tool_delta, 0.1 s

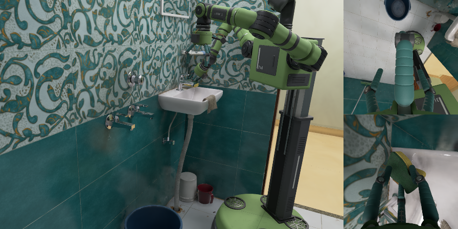R 157 342 1919, -43 74 52, 90 36 24, 45. L 135 150 1262, 0 100 0, -33 0 95, 102. Camera 1290, 1 30 96, 100 -4 0

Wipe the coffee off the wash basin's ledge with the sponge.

R495494526504494494499 L500500500
